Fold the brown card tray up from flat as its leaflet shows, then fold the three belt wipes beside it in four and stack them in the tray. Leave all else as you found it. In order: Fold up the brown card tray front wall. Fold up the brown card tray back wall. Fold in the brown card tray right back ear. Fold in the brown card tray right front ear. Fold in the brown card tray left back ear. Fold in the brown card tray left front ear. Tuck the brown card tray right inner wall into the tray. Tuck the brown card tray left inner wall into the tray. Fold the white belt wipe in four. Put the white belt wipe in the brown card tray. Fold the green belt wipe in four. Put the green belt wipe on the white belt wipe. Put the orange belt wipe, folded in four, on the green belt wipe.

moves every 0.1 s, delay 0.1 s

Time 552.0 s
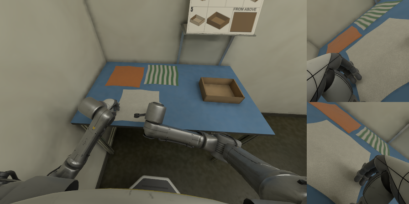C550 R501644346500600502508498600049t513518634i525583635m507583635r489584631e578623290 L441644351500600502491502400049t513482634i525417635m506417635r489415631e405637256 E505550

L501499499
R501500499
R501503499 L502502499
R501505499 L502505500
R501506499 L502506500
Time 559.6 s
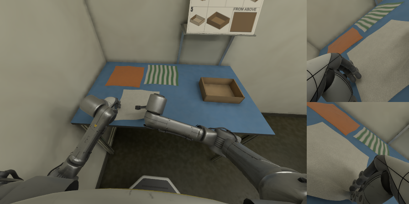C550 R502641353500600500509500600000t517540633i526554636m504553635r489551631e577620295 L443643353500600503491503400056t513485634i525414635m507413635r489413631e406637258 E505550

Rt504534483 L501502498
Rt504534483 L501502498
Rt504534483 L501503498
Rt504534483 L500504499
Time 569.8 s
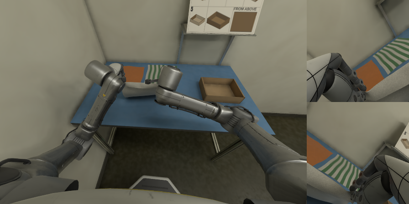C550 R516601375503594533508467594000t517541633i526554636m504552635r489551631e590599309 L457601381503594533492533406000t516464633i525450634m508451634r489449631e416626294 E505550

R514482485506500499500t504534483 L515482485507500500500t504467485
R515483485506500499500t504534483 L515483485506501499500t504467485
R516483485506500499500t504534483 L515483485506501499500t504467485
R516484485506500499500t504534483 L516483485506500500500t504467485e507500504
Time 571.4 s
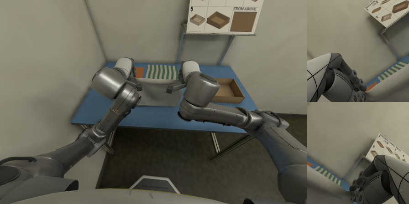C550 R534582359505585553508447585000t517541633i526554636m504552635r489551631e606596302 L475583365504585552493553415000t516464633i525450634m508451634r489449631e428626298 E505550

R499499499t504534483 Lt504467485
R498499499t504534483 L499499499t504467485
Rt504534483 Lt504467485
Rt504534483 Lt504467485
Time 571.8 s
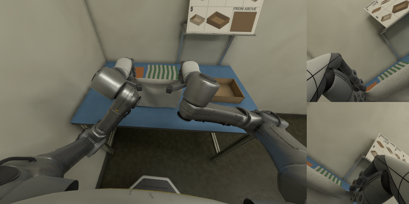C550 R534582359505585553508447585000t517541633i526554636m504552635r489551631e606596303 L475583365504585552493553415000t516464633i525450634m508451634r489449631e428626298 E505550

Rt504534483 Lt504467485
Rt504534483 Lt504467485
Rt504534483 Lt504467485
Rt504534483 Lt504467485
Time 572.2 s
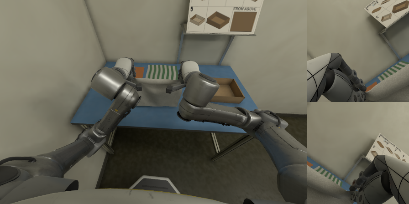C550 R534582359505585553508447585000t517541633i526554636m504552635r489551631e606596303 L475583365504585552493553415000t516464633i525450634m508451634r489449631e428626298 E505550

Rt504534483 Lt504467485
Rt504534483 Lt504467485
Rt504534483 Lt504467485
Rt504534483 Lt504467485
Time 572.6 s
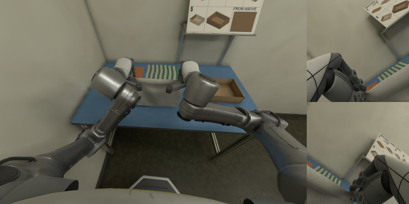C550 R534582359505585553508447585000t517541633i526554636m504552635r489551631e606596303 L475583365504585552493553415000t516464633i525450634m508451634r489449631e428626298 E505550

Rt504534483 Lt504467485
Rt504534483 Lt504467485
Rt504534483 Lt504467485
R500501500t504534483 L500501501t504467485
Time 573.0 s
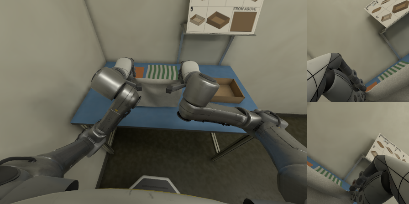C550 R534582359505585553508447585000t517541633i526554636m504552635r489551631e606596303 L475583365504585552493553415000t516464633i525450634m508451634r489449631e428626298 E505550

R500505503t504534483 L500506503499500500500t504467485
R500510507498500500500t504534483 L500511506498500500500t504467485
R501515510497500500500t504534483 L501514510497500500500t504467485
R501516513496500500500t504534483 L501516513496500500500t504467485
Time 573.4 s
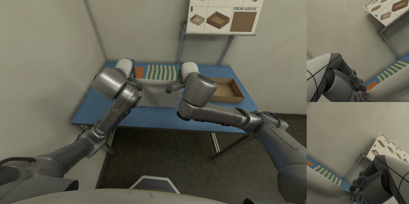C550 R534586362505586551508449586000t517541633i526554636m504552635r489551631e606597301 L475586367504586551493551414000t516464633i525450634m508451634r489449631e427627297 E505550

R502515514495500500500t504534483 L501516514495500500500t504467485
R501515515494500501500t504534483 L501515515495500501500t504467485
R501514515494500501500t504534483e501498500 L501514515495500501500t504467485
R501514515494500501500t504534483e501497501 L501514515494500500500t504467485
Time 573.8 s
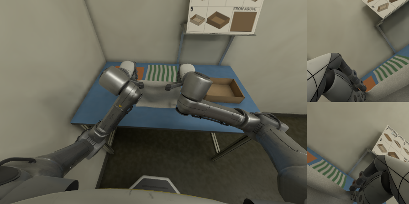C550 R534593368504590543508456590000t517541633i526554636m504552635r489551631e606598301 L476593374503590544492544410000t516464633i525450634m508451634r489449631e428627297 E505550

R502514515495500501500t504534483 L501514516494500500500t504467485
R502514515495500500500t504534483 L501514516494500500500t504467485
R501514516494500500500t504534483 L501514515494500500500t504467485
R501514516494500501500t504534483 L501514515495500501500t504467485
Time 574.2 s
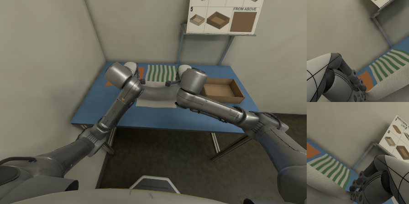C550 R535600375504594535508465593000t517541633i526554636m504552635r489551631e605598301 L476600381503594535492535407000t516464633i525450634m508451634r489449631e429626299 E505550

R501514515495500501500t504534483 L501514515495500501500t504467485e499494508
R502514515495500501500t504534483 L501514515495500500500t504467485
R501514515495500501500t504534483 L501514515494500500500t504467485
R501514515495500501500t504534483 L501514516494500500500t504467485
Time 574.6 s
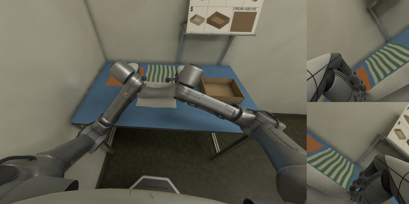C550 R536607382503596526509473596000t517541633i526554636m504552635r489551631e604598302 L477607387502596526492526404000t516464633i525450634m508451634r489449631e429623302 E505550

R501514515494500500500t504534483 L501514516495500501500t504467485
R501514516494500500500t504534483e495494507 L501514515495500501500t504467485
R501514516495500501500t504534483 L501514515494500500500t504467485
R502514515495500501500t504534483 L501515515494500500500t504467485
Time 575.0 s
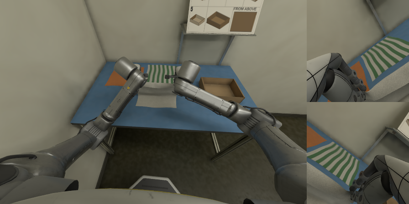C550 R536614389502598517509482598000t517541633i526554636m504552635r489551631e601596305 L477614394501598517492517402000t516464633i525450634m508451634r489449631e431621306 E505550

R502514515494500501500t504534483 L502515515495500500500t504467485
R501514515494500501500t504534483 L502514515495500500500t504467485
R501514515495500500500t504534483 L501514515495500500500t504467485
R501512514496500500500t504534483 L501512514495500501500t504467485
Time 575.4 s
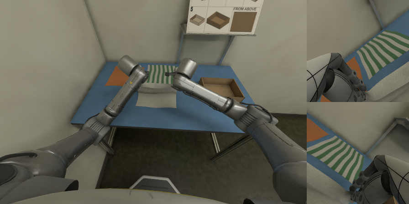C550 R537621395501600508509492599000t517541633i526554636m504552635r489551631e598595308 L478621401501600508492508401000t516464633i525450634m508451634r489449631e434618309 E505550

R501509510497500500500t504534483 L500509510496500501500t504467485
R501505505498500501500t504534483 L500504505t504467485
Rt504534483 L500500501t504467485
R500499499500500500500t504534483 L500499499t504467485
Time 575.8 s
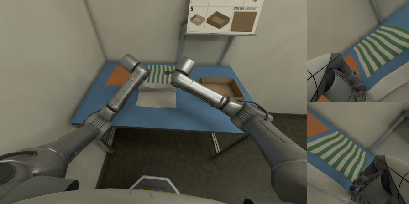C550 R537625399500600503509497600000t517541633i526554636m504552635r489551631e596594309 L478625405500600503491503400000t516464633i525450634m508451634r489449631e435616311 E505550

Rt504534483 Lt504467485
Rt504534483 Lt504467485
Rt504534483 Lt504467485
Rt504534483 Lt504467485
Rt504534483 Lt504467485
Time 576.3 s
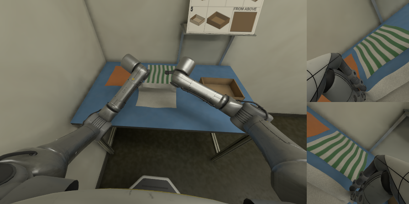C550 R537625399500600503509496600000t517541633i526554636m504552635r489551631e596594309 L478625405500600504491504400000t516464633i525450634m508451634r489449631e435616311 E505550

Rt504534483 Lt504467485
Rt504534483 Lt504467485
Rt504534483 Lt504467485
Rt504534483 Lt504467485
Rt504534483 Lt504467485
Rt504534483 Lt504467485
Rt504534483 Lt504467485
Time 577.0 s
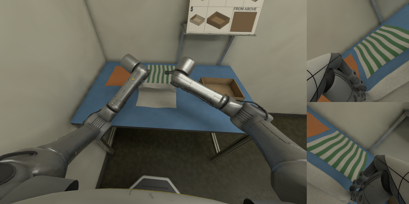C550 R537625399500600503509496600000t517541633i526554636m504552635r489551631e596594309 L478625405500600504491504400000t516464633i525450634m508451634r489449631e435616311 E505550

Rt504534483 Lt504467485
R500499497499500500500t504534483 L500499497499500500500t504467485
R499499494497500500500t504534483 L499500494497500500500t504467485
R499500491495500500500t504534483 L499501491495500500500t504467485
R498501487493500501500t504534483 L498501487493500500500t504467485
R498503485491500501500t504534483 L498502484491500501500t504467485
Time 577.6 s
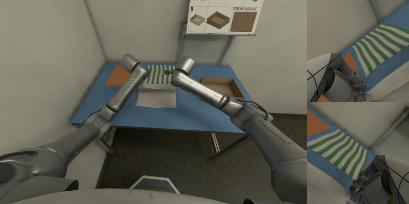C550 R537625396500600498509502600000t517541633i526554636m504552635r489551631e596594309 L478626402500600498492498400000t516464633i525450634m508451634r489449631e435616311 E505550

R498505485491499501500t504534483 L499504484491501501500t504467485
R498506485492499500500t504534483 L499506485492501501500t504467485
R498507485492500500500t504534483 L498507485492500501500t504467485
R498507485493500501500t504534483 L498507485492500501500t504467485
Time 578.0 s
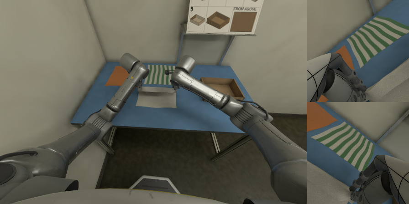C550 R536628390499599486508514599000t517541633i526554636m504552635r489551631e595595309 L477628395499599486491486401000t516464633i525450634m508451634r489449631e436616311 E505550

R499508486493500501500t504534483e500500500 L499508486493500501500t504467485
R500509487493500500500t504534483 L500509486493500500500t504467485
R499510488493500500500t504534483 L499511487493500500500t504467485
R498511488493500501500t504534483 L499512489493500501500t504467485
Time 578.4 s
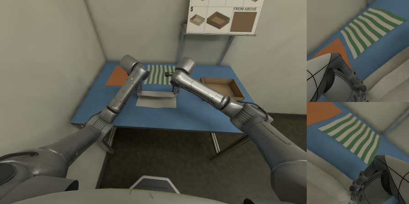C550 R536632384498597475509525597000t517541633i526554636m504552635r489551631e595596308 L477632389498597476491476403000t516464633i525450634m508451634r489449631e437618309 E505550

R499512489493500501500t504534483 L499512489492500501500t504467485
R499513490492500500500t504534483 L499512489492500501500t504467485e498499501
R499514491492500500500t504534483m501489494 L499514491493500501500t504467485e492497504
R499512493493500501500t504534483 L499514493493500500500t504467485e491495505
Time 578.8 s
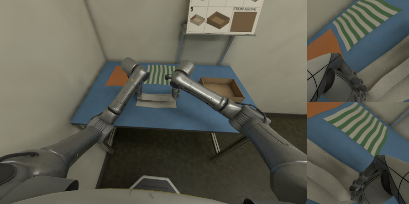C550 R535638379497594465508535593000t517541633i526554636m504552635r489551631e594597308 L476638384497594465492465407000t516464633i525450634m508451634r489449631e435618309 E505550

R500510495494500501500t504534483 L499510495494500500500t504467485e496496504
R500506497t504534483 L499505497496500500500t504467485
R500502498499500500500t504534483 L500502498t504467485
Rt504534483 Lt504468485
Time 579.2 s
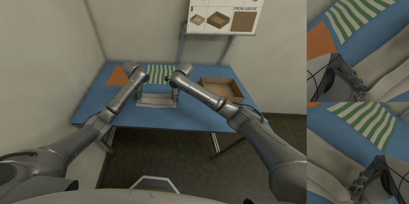C550 R535642377496591458508542590000t517541633i526554636m506553635r489551631e593598308 L476642382496591458492458410000t516464633i525450634m508451634r489449631e434617310 E505550

Rt504534483 Lt504468485
Rt504534483 Lt504467485
R500499499t504534483 Lt504467485
Rt504534483 Lt504467485
R500497500t504534483 L500497500501500500500t504467485
R500494504502500500500t504534483 L500494504502500500500t504467485
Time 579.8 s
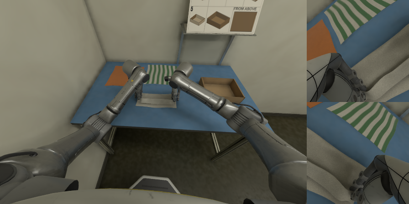C550 R535641377496591458508542590000t517541633i526554636m506553635r489551631e593598308 L476642383496591458492458410000t516464633i525450634m508451634r489449631e434617310 E505550

R501490508505500499500t504534483 L500489508504500500500t504467485
R501486512507500499500t504534483 L501485511507500500500t504467485
R501483513508500500500t504534483 L502483513508500499500t504467485
R501482514508500500500t504534483 L501483514508500499500t504467485
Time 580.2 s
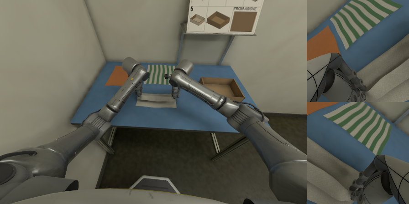C550 R536636383497594467508534594000t517541633i526554636m506553635r489551631e593596309 L477636388497594466492466406000t516464633i525450634m508451634r489449631e434615312 E505550

R502483515508500499500t504534483 L501484515508500499500t504467485
R502484515508500499500t504534483 L501484516508500499500t504467485
R501486516508500499500t504534483 L501486516508500500500t504467485
R501488518507500499500t504534483 L501488517507500500500t504467485
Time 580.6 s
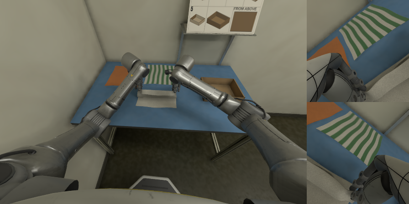C550 R536630390498597477509523597000t517541633i526554636m506553635r489551631e593593311 L477630396498597477491477403000t516464633i525450634m508451634r489449631e434612315 E505550

R501489518507500500500t504534483 L502489518507500499500t504467485
R502490518507500500500t504534483 L501489519507500499500t504467485
R502491517507500500500t504534483 L501491517507500499500t504467485
R501493512505500499500t504534483 L501493512505500500500t504467485
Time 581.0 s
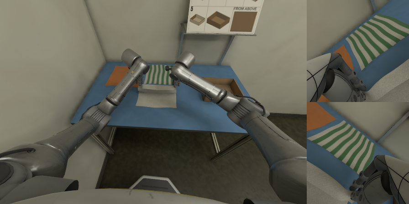C550 R537626399499599487509513599000t517541633i526554636m506553635r489551631e592591313 L478626404499599486491486401000t516464633i525450634m508451634r489449631e434609317 E505550

R500497506t504534483 L501497505t504467485
R500501499499500500500t504534483 L500502499500500500500t504467485
R499506493496500501500t504534483 L499507493497500500500t504467485
R499510489494500501500t504534483e499500500 L499510489494500500500t504467485
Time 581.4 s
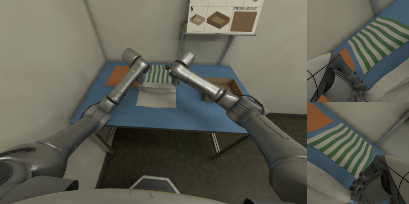C550 R537627400499599486509514599000t517541633i526554636m506553635r489551631e591590313 L478627405499599486491486401000t516464633i525450634m508451634r489449631e435609318 E505550

R499512487493500501500t504534483 L499511488492500500500t504467485
R500512487492500500500t504534483 L499512488492500501500t504467485
R499512488492500500500t504534483 L499512488492500501500t504467485
R498512488492500501500t504534483 L499512487492500501500t504467485
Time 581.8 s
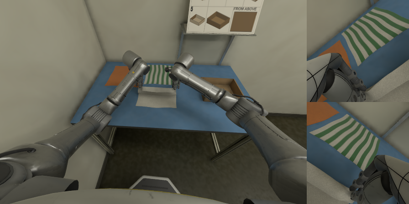C550 R537632394498597475509525596000t517541633i526554636m506553635r489551631e591591313 L477633400498597475491475404000t516464633i525450634m508451634r489449631e436610317 E505550

R498512487492500501500t504534483 L499511487492500501500t504467485
R499512487492500501500t504534483 L500512487492500500500t504467485
R500511488493500500500t504534483 L499512487492500500500t504467485
R499511487495500500500t504534483 L499512487494500501500t504467485
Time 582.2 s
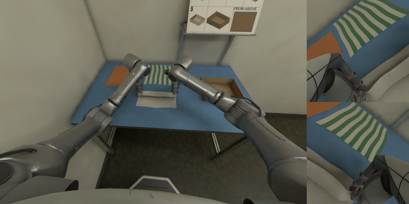C550 R536638389497593464508536593000t517542633i526554636m506553635r489551631e590593312 L477638394497593463492463407000t516464633i525450634m508451634r489449631e437611316 E505550

R499511486496500500500t504534483 L499511487496500501500t504467485
R499511486496500500500t504534483 L499511486497500500500t504467485
R499511486497500501500t504534483 L499510486497500500500t504467485
R499510486498500501500t504534483 L498510486t504468485
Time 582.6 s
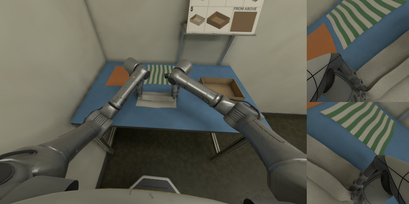C550 R536643383496591459508541591000t517542633i526554636m506553635r489551631e590597310 L477643388496591459492458409000t516464633i525450634m508451634r489449631e436615313 E505550

R499508488500500500500t504534483 L499507488501500500500t504468485
R499503490505500499500t504534483 L499504490505500500500t504467485
R499501491508500499500t504534483 L499502491507500500500t504467485
R500501491508500499500t504534483 L499502490508500499500t504467485
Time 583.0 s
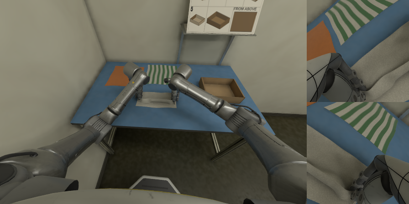C550 R536646379497593464508536593000t517542633i526554636m506553635r489551631e593600306 L476646384497593464492464407000t516464633i525450634m508451634r489449631e434619308 E505550

R499500492507500500500t504534483 L500501492508500499500t504468485
R499499494506500500500t504534483 L499500494506500500500t504468485
R500499496t504534483 L499499496503500500500t504468485
R500500498501500500500t504534483 Lt504468485
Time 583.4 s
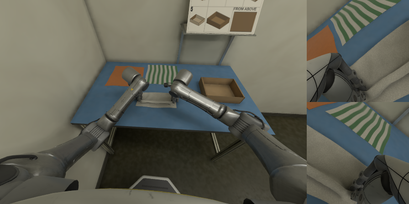C550 R535646377498596472509528596000t517542633i526554636m506553635r489551631e596603303 L476646382497596472492472404000t516464633i525450634m508451634r489449631e432623303 E505550

Rt504534482m499488493 Lt504468485
Rt504534482 Lt504468485
Rt504534483 Lt504468485
Rt504534483 Lt504468485
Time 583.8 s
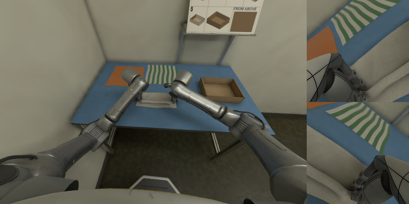C550 R535646377497596472509528596000t517542633i526554636m505553635r489551631e596603303 L476646382497596472492472404000t516464633i525450634m508451634r489449631e432623303 E505550

Rt504534483 Lt504468485
Rt504534483 Lt504468485
Rt504534483 Lt504468485
Rt504534483 Lt504468485
Rt504534483 Lt504468485
Rt504534483 Lt504468485
Rt504534483 Lt504468485
Rt504534482 Lt504468485
Rt504534482 Lt504468485
Rt504534483 Lt504468485
Rt504534483 Lt504468485
Rt504534483 Lt504468485
Rt504534483 Lt504468485
Rt504534482 Lt504468485
Rt504534482 Lt504468485
Rt504534483 Lt504468485
Rt504534483 Lt504468485
Rt504534483 Lt504468485
Rt504534482 Lt504468485
Rt504534482 Lt504468485
Rt504534483 Lt504468485
Rt504534483 Lt504468485
Rt504534483 Lt504468485
Rt504534482 Lt504468485
Rt504534482 Lt504468485
Rt504534483 Lt504468485
Rt504534483 Lt504468485
Rt504534483 Lt504468485
Rt504534482 Lt504468485
Rt504534482 Lt504468485
Rt504534483 Lt504468485
Rt504534483 Lt504468485
R500498499499500500500t504534483 L500498500499500500500t504468485
R500497500498500500500t504534482 L500497501498500500500t504468485
R500496502496500500500t504534482 L500496502496500500500t504468485
R501495503494500500500t504534483 L500495503494500500500t504468485
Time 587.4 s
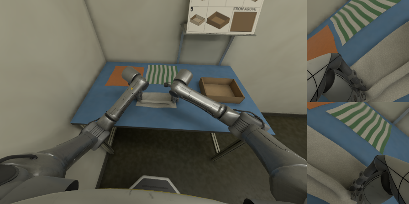C550 R535645377497595469509531595000t517542633i526554636m505553635r489551631e595602304 L476645383497595469492469405000t516464633i525450634m508451634r489449631e432622305 E505550

R501494504493500501500t504534483 L500494503493500501500t504468485
R500494504493500501500t504534483e493488512 L501494503493500501500t504468485
R500494503493500500500t504534482 L501494503493500501500t504468485
R500493502493500500500t504534482 L500493503494500500500t504468485
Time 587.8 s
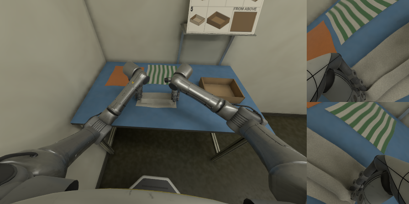C550 R535643379497591459508541591000t517542633i526554636m505553635r489551631e592598308 L476643384496591459492459409000t516464633i525450634m508451634r489449631e435617310 E505550

R500494501494500501500t504534483 L499494502495500500500t504468485
R500495501496500501500t504534483 L500495501496500500500t504468485
R500497500t504534483 Lt504468485
Rt504534482 Lt504468485
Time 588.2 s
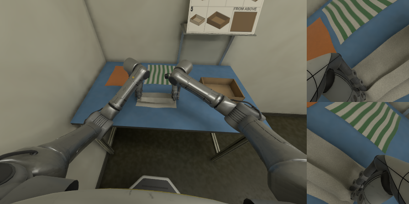C550 R535641379496588453508547588000t517542633i526555636m505553635r489551631e591596310 L476641385496588453492453412000t516464633i525450634m508451634r489449631e437614313 E505550

Rt504534482 L500499499t504468485
Rt504534483 Lt504468485
Rt504534483 Lt504468485
Rt504534482 Lt504468485
Rt504534482 Lt504468485
Rt504534483 Lt504468485
Rt504534483 Lt504468485
Rt504534482 Lt504468485
Rt504534482 Lt504468485
Rt504534483 Lt504468485
Rt504534483 Lt504468485
Rt504534482 Lt504468485
Rt504534482 Lt504468485
Rt504534483 Lt504468485
R500501500t504534483 L500501499t504468485
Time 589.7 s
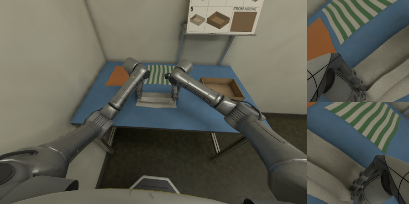C550 R535641379496588453508547588000t517542633i526555636m505553635r489551631e591596310 L476641385496588453492453412000t516464633i525450634m508451634r489449631e437614313 E505550

R500503500501500500500t504534482 L500503499t504468485
R500504499t504534482 L500505499501500500500t504468485
R500505499502500499500t504534483 L500505499502500500500t504468485
R500505499504500499500t504534483 L500505499504500500500t504468485
